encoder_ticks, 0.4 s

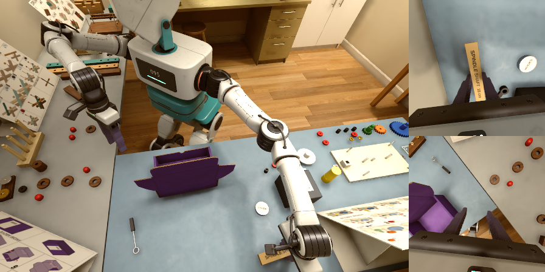R joints 121 8 -99 86 -64 80 -100, 447 48 160, 12 12 -98, -8 -99 -13, 60. L joints 97 67 -98 33 -95 94 -76, 400 726 22, -10 9 -99, -66 -75 0, 30. Torso joints 229. Base. Camera 618 535 771, -50 -31 -81, -54 84 1
3429,2144,917,3021,1322,2958,905,60,3155,2810,931,2427,966,3113,1186,30,229,0,0,2048

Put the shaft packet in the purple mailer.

3429,2144,917,3021,1322,2958,904,60,3255,2916,942,2641,901,3166,1279,16,229,0,0,2048
